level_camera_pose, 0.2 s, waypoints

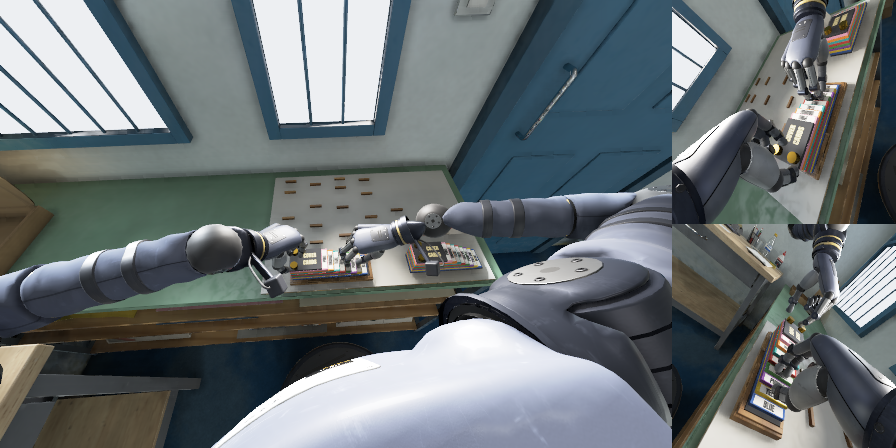R 46 536 259, -34 94 -1, -94 -34 -6, 15, tips 15 32 124, 24 62 125, 6 62 125, -10 40 66, -21 39 59. L -102 486 235, 0 100 1, -61 1 -79, 20, tips 15 -22 124, 15 -71 126, 6 -43 74, -10 -40 66, -22 -40 59. Base. Head -23 55. Camera 599, 0 82 58, 100 0 0
R511634315466594499406466494015t500500500i500500500m500500500r500500500l500500500 L475622309500600501439501421020t500500500i500500500m500500500r500500500l500500500 B500500500 E500500

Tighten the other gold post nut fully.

R512635315467594498406467494017t500500501i500500501m500503502 L474622309500600500438500422013t500495500i500506500m500500499l500500499 E501500
